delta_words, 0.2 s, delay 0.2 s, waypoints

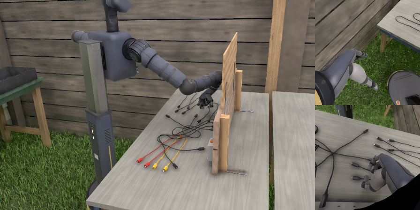R 272 757 1726, 6 91 -42, -77 31 56, 13, tips 17 27 106, 17 67 108, 6 43 74, -10 40 66, -22 39 60. L -235 636 2267, 2 90 -43, -66 -31 -68, 96, tips 15 12 123, 21 -106 124, 4 -106 125, -13 -107 122, -28 -104 102. Base. Camera 828, -2 38 92, 100 5 0

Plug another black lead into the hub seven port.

R right 5 down 24 near 7 tipaway 1 ccw 25 tipleft 11 open 1t500500500i500500500m500500500r500500500l500500500 L left 1 tipaway 0 B500500500
